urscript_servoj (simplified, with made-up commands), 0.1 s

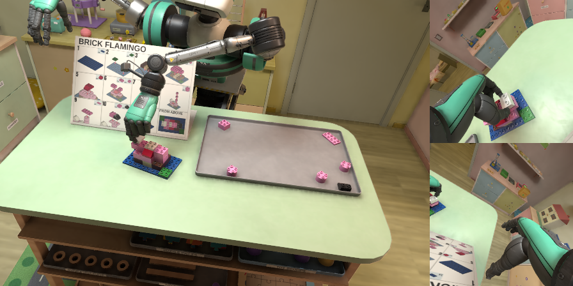R joints 18 115 30 103 108 -78 24, 497 -360 1105, 0 0 -100, 100 0 0, 96, tips 15 -12 123, 21 106 124, 4 106 125, -13 107 122, -28 104 102. L joints 137 12 -117 87 85 -58 72, 614 -46 889, -1 0 -100, -99 12 1, 15, tips 15 -24 124, 15 -64 125, 6 -45 63, -10 -43 56, -22 -41 51. Torso joints 123. Base. Camera 1286 357 1499, -75 -18 -63, -29 95 7
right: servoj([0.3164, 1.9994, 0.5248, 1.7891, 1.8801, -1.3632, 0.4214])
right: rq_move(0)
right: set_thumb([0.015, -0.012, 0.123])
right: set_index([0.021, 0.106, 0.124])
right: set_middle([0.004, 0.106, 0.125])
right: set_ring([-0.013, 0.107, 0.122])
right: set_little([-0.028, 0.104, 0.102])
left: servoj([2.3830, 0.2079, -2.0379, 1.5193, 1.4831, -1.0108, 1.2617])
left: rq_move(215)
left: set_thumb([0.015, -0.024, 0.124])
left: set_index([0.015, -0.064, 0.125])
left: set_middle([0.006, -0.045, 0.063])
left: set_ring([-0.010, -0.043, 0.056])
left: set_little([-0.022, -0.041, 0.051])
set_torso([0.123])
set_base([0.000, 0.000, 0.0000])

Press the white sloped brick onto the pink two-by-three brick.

right: servoj([0.3168, 1.9980, 0.5236, 1.7908, 1.8788, -1.3629, 0.4219])
left: servoj([2.3512, 0.2171, -2.0155, 1.5213, 1.4479, -1.0260, 1.2679])
left: rq_move(254)
left: set_thumb([0.019, -0.058, 0.112])
left: set_index([0.021, -0.033, 0.111])
left: set_ring([-0.010, -0.044, 0.055])
left: set_little([-0.021, -0.041, 0.052])
